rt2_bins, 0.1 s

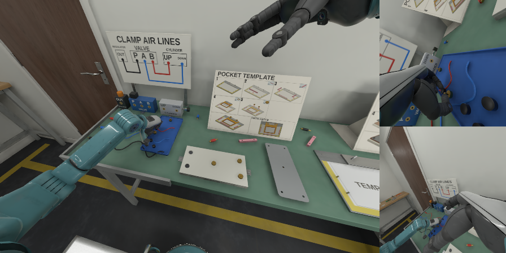R 442 -29 446, -31 77 -55, 93 36 -3, 96, tips 15 -12 123, 21 106 124, 4 106 125. L 575 301 20, 23 25 -94, -92 38 -12, 7, tips 18 -31 106, 18 -63 108, 6 -44 74. Base. Head 13 43. Camera 159 18 491, 71 16 -69, 22 -98 0

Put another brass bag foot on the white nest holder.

0 128 128 128 128 128 128 0 128 128 128 128 128 128 128 128 128 128 128 127 128 128 128 236 128 128 128 128 128 128 128 128 128 128 128 128 128 128
